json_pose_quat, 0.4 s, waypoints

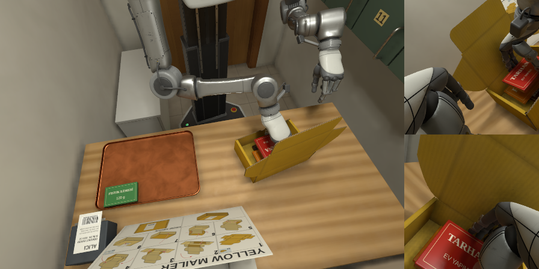R 544 53 91, 1 8 -100, 100 5 1, 86, tips 9 -5 134, 24 99 138, 7 96 136, -11 96 131. L 452 242 186, 19 -6 -98, -94 28 -20, 27, tips 14 -21 134, 16 -81 136, 6 -46 80, -11 -44 71. Base. Camera 807 -281 751, -52 11 -85, 32 94 -7
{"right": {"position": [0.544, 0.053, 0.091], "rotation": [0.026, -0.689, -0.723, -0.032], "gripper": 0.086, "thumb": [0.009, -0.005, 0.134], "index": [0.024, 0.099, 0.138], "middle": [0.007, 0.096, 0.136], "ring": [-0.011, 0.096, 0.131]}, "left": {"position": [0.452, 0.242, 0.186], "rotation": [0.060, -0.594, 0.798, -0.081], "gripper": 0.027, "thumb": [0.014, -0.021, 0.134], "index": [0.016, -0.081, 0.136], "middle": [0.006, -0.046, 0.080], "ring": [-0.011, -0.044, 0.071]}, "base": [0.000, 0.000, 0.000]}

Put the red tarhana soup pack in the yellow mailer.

{"right": {"position": [0.544, 0.053, 0.041], "rotation": [0.026, -0.689, -0.723, -0.033], "gripper": 0.072, "thumb": [0.002, 0.011, 0.135], "middle": [0.006, 0.084, 0.134], "ring": [-0.010, 0.095, 0.132]}, "left": {"rotation": [0.061, -0.594, 0.798, -0.081], "middle": [0.006, -0.047, 0.080]}}
